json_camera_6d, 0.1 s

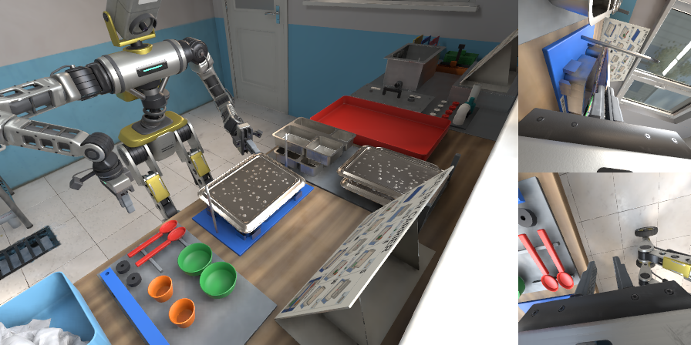R -396 100 839, 7 79 61, -74 -37 56, 30. L -10 -71 1008, 46 59 -66, 2 -75 -66, 4. Base. Camera 1448, -7 -79 -61
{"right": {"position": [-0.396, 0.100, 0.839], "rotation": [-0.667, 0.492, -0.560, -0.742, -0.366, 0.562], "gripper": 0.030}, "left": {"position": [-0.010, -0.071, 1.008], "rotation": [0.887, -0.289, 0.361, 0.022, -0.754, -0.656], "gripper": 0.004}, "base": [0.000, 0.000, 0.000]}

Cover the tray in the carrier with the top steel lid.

{"right": {"position": [-0.396, 0.100, 0.839], "rotation": [-0.667, 0.492, -0.560, -0.742, -0.365, 0.562], "gripper": 0.030}, "left": {"position": [-0.010, -0.069, 1.010], "rotation": [0.888, -0.284, 0.363, 0.022, -0.761, -0.648], "gripper": 0.000}, "base": [0.000, 0.000, 0.000]}
